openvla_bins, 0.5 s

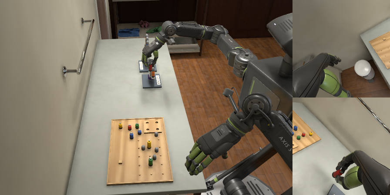R 22 -180 1430, 0 79 61, -97 16 -20, 10, tips 15 33 124, 25 58 126, 6 57 125, -10 43 56, -22 42 51. L 179 185 762, 1 79 61, 96 -18 21, 96, tips 15 12 123, 21 -106 124, 4 -106 125, -13 -107 122, -28 -104 102. Base. Camera 949, -1 -79 -61

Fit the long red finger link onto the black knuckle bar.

137 81 198 128 133 132 0 129 132 126 128 126 127 127 126 128 128 128 128 128 128 128 128 128 128 128 128 128 255 128 128 128 128 128 128 128 128 128 128 128 128 128 128 128 128 128 128
